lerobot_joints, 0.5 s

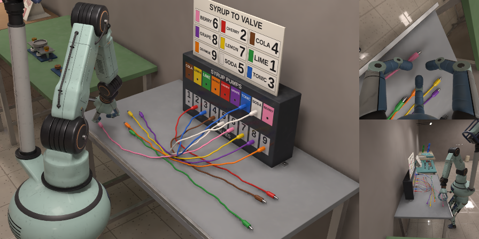R joints -38 28 129 -74 -19 92, 304 370 65, 8 53 -84, 91 31 28, 30, tips 0 -23 132, 20 11 132, -20 11 132. Torso joints 305. Base. Camera -477 -1204 1101, 52 68 -52, 79 -61 0
{"j1.pos": -38.3, "j2.pos": 27.6, "j3.pos": 128.8, "j4.pos": -74.2, "j5.pos": -19.3, "j6.pos": 91.9, "grip.pos": 21, "thumb_x.pos": 0.0, "thumb_y.pos": -23.2, "thumb_z.pos": 132.4, "index_x.pos": 20.1, "index_y.pos": 11.3, "index_z.pos": 132.3, "middle_x.pos": -19.9, "middle_y.pos": 11.4, "middle_z.pos": 132.4, "t1.pos": 305.3, "forward.pos": 0.0, "left.pos": 0.0, "turn_left.pos": 0.0}

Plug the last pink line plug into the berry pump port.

{"j1.pos": -38.6, "j2.pos": 31.8, "j3.pos": 128.3, "j4.pos": -64.0, "j5.pos": -20.8, "j6.pos": 81.4, "grip.pos": 21, "thumb_x.pos": 0.0, "thumb_y.pos": -23.3, "thumb_z.pos": 132.4, "index_x.pos": 20.3, "index_y.pos": 11.2, "index_z.pos": 132.4, "middle_x.pos": -20.5, "middle_y.pos": 11.1, "middle_z.pos": 132.4, "t1.pos": 305.3, "forward.pos": 0.1, "left.pos": -0.1, "turn_left.pos": 0.0}
